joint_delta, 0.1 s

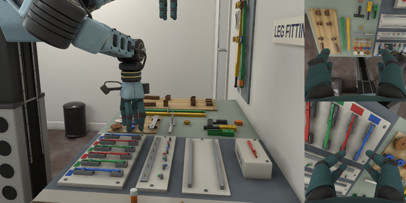R joints 62 46 -95 119 59 -78 -36, 344 -128 51, 0 0 -100, -40 91 0, 45, tips 19 -29 132, 19 32 132, -19 30 131, -19 -29 131. L joints 115 39 -92 102 -68 99 -25, 434 125 382, 0 0 -100, 0 -100 0, 112, tips 19 66 131, 19 -66 131, -19 -66 131, -19 66 131. Torso joints 773. Base. Camera 515 -957 316, -13 97 -23, 99 13 -1

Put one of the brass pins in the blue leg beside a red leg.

R515498493480516510385478t500513500i500487500m500488500r500512500 B500500500
